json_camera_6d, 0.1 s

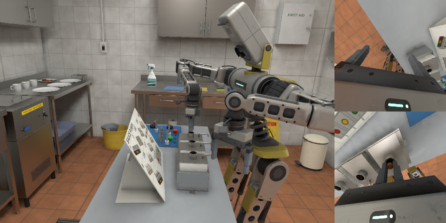R 125 90 1250, -2 96 28, 31 -26 91, 16. L 202 165 775, -3 96 28, -67 -23 70, 110. Base. Camera 607, 2 -96 -29
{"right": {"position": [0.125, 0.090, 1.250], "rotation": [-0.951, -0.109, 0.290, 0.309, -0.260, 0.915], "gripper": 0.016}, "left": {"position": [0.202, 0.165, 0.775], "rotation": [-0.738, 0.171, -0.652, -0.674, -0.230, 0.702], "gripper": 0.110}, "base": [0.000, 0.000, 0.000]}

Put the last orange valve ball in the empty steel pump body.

{"right": {"position": [0.126, 0.096, 1.253], "rotation": [-0.951, -0.110, 0.290, 0.309, -0.260, 0.915], "gripper": 0.010}, "left": {"position": [0.202, 0.165, 0.775], "rotation": [-0.738, 0.171, -0.652, -0.674, -0.230, 0.702], "gripper": 0.110}, "base": [0.000, 0.000, 0.000]}
